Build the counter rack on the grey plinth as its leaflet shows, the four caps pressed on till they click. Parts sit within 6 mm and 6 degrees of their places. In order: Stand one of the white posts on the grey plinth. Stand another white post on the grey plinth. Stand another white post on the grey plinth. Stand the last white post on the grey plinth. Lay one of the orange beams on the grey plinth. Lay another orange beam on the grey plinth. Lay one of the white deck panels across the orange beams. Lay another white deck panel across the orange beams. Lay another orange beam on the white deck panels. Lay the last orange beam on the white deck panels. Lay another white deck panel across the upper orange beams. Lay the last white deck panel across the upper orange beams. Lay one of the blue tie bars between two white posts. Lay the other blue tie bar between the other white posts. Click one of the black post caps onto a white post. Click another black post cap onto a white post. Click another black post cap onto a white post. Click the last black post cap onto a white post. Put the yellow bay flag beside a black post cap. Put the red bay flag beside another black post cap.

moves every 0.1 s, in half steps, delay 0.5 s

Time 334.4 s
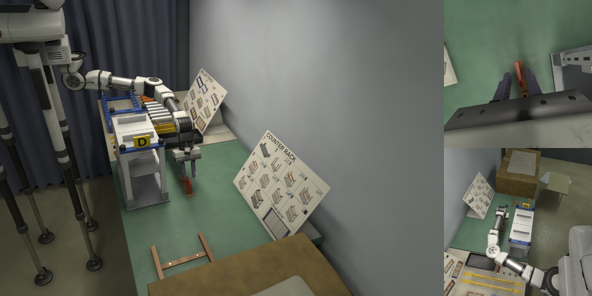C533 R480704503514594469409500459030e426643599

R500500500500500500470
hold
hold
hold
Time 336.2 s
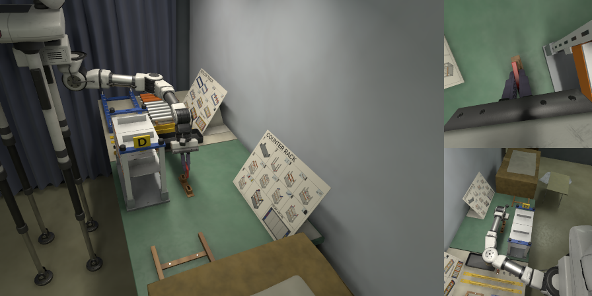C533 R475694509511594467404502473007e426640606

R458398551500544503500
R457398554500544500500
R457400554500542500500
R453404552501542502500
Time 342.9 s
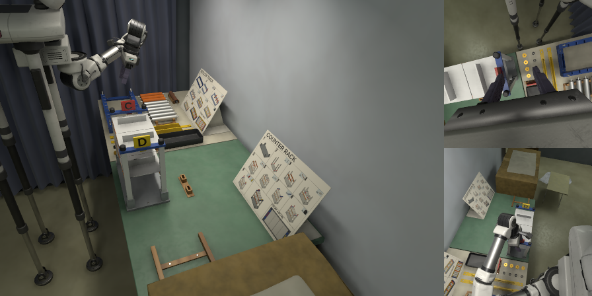C533 R398624572468594486461500592060e390603660

hold
hold
hold
hold
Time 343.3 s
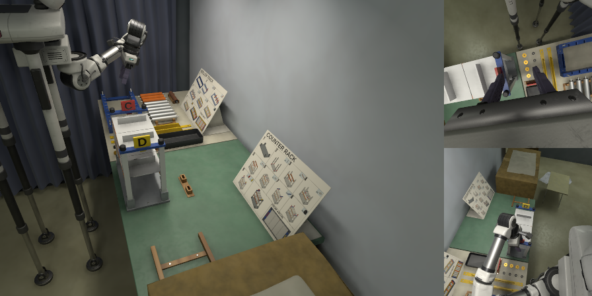C533 R398624572468594486461500592060e390603659

done
